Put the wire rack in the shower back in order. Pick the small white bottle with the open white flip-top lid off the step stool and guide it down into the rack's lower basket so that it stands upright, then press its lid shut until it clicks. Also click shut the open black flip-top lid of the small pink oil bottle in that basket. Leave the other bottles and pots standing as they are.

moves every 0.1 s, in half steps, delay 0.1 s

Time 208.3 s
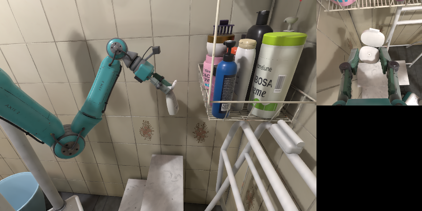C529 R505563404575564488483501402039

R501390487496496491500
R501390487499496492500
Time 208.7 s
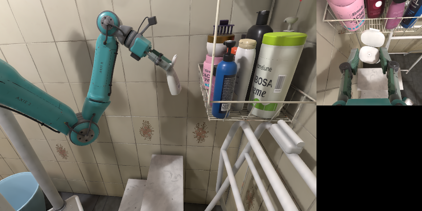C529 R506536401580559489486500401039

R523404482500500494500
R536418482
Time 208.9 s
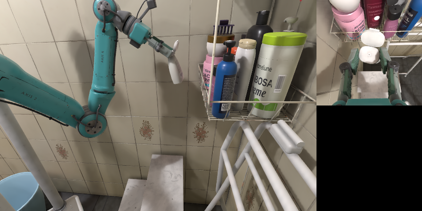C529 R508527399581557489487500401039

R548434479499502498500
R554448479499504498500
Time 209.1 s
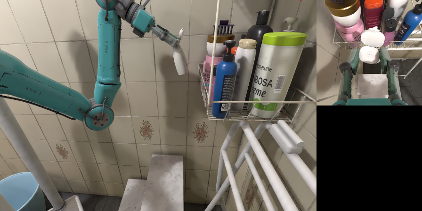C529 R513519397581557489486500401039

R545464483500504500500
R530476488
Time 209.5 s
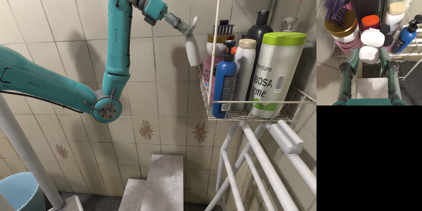C529 R522513394581558487484500401039

hold
hold
R512502498501498502500
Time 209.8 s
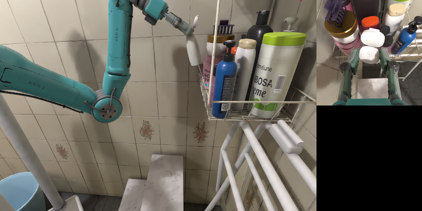C529 R522513394581557487484500401039

R529504497500496506500
R543506494502492510500
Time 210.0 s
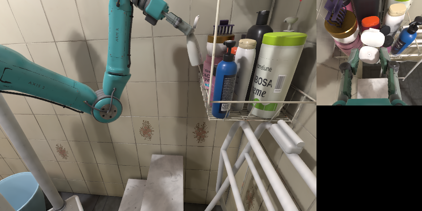C529 R523513394580558488485500401039

R551508493501490515500
R553512492501490515500
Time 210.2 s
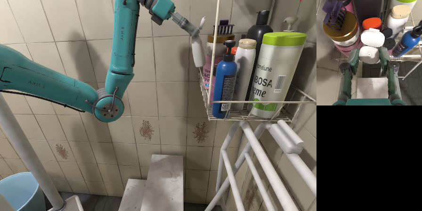C529 R529514394577563491488500401039

R549516494501490515500
R539528496501492515500
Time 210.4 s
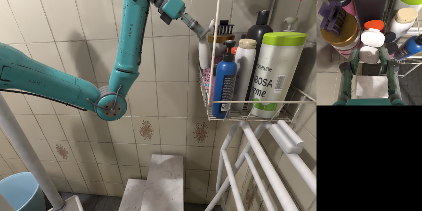C529 R535516393574567494492500400039

R526540496501492515500
R518548495502494512500
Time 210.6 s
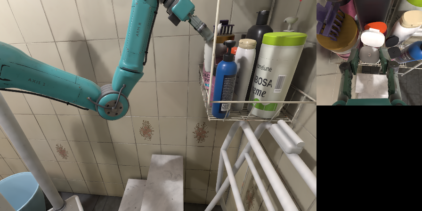C529 R539519393571571496494500400039

R512548498502494512500
R506546500499496509500
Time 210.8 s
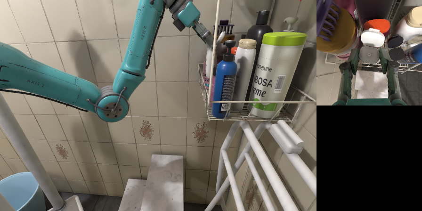C529 R541525393567574498497500400039

R504544499500498506500
R502542499501500504500
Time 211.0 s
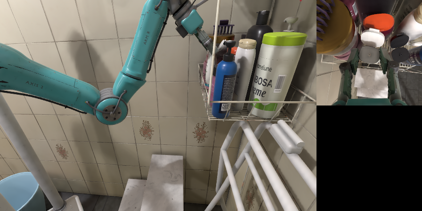C529 R542530392564577499498500400039

R502538499501500502500
R498530501499500503500
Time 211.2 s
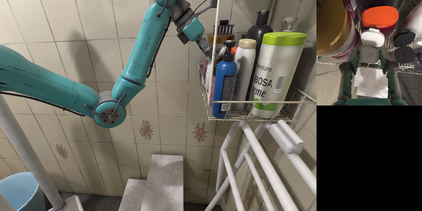C529 R543535392563578499498501400039

R497522499
R497516499
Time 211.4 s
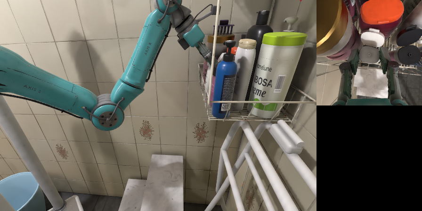C529 R543539392562578499498500400039

R497514499500500500510
R497506499500500500507
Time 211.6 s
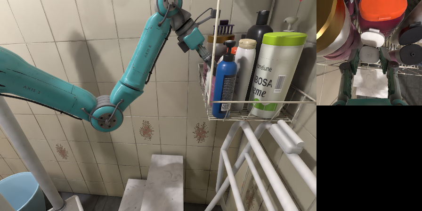C529 R543542392562579499498500400039

hold
hold
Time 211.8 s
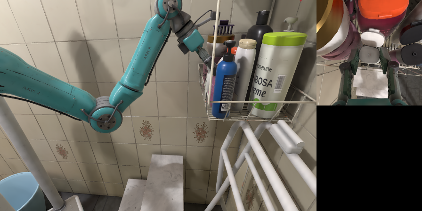C529 R543543392562579499498500400047

hold
hold
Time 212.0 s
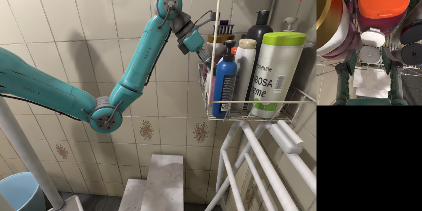C529 R543543392562579499498500400049

hold
hold
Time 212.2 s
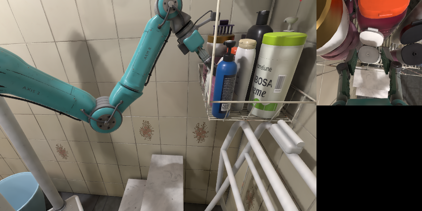C529 R543543392562579499498500400047

hold
R498498501
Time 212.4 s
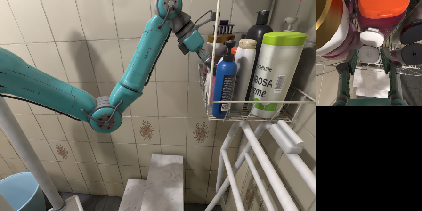C529 R543543392562579499498500400047

hold
hold
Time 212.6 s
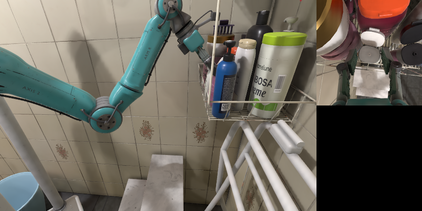C529 R543543393562579499498500400047

R499494498
R504484494500504496500
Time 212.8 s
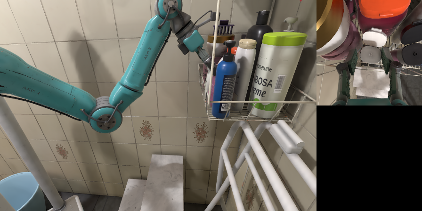C529 R543543393562579499498500400047

R509474490501508491500
R513474491500510489500
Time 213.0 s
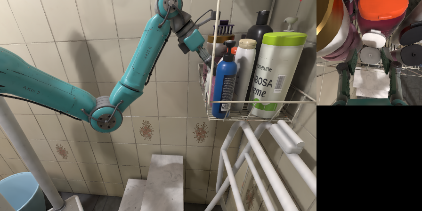C529 R544541392563577498496500400047

R519478493499508492500
R521488494
